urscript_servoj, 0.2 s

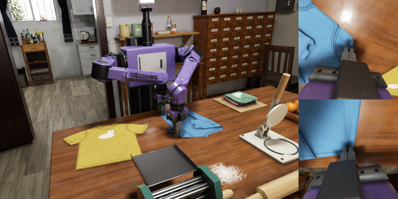R joints 95 27 73 123 59 90 -122, 332 -27 15, 0 0 -100, 20 -98 0, 5. L joints 102 -12 47 49 -26 -79 82, 575 -53 15, 0 0 -100, 20 -98 0, 4. Torso joints 642. Base. Camera 1381 -471 531, -88 31 -35, 35 94 -5
servoj([1.6501, 0.4667, 1.2742, 2.1532, 1.0251, 1.5649, -2.1216]) # right
rq_move(241) # right
servoj([1.7791, -0.2084, 0.8288, 0.8572, -0.4604, -1.3824, 1.4266]) # left
rq_move(244) # left
set_torso([0.642])
set_base([0.000, 0.000, 0.0000])

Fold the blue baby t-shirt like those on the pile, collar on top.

servoj([1.5548, 0.4751, 1.3571, 2.1435, 0.9240, 1.6938, -2.1627]) # right
rq_move(237) # right
servoj([1.7982, -0.1854, 0.8360, 0.8919, -0.4607, -1.3743, 1.4171]) # left
rq_move(240) # left
set_torso([0.643])
